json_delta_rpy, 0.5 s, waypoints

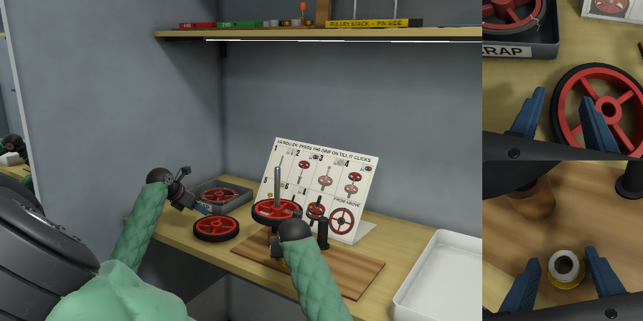R 861 35 36, 52 48 -71, 67 -74 0, 52. L 857 417 70, 71 -9 -70, -13 -99 0, 41. Base. Camera 11 -597 680, 68 66 -31, 69 -72 -2

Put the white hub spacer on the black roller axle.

{"right": {"position": {"x": 0.1, "y": 0.7, "z": -0.5}, "rotation": {"roll": 0.0, "pitch": 0.1, "yaw": 0.0}, "grip": 0.19}, "left": {"position": {"x": 0.4, "y": 0.1, "z": -0.3}}, "base": {"forward": 0.2, "left": -0.1, "turn_left": 0.0}}
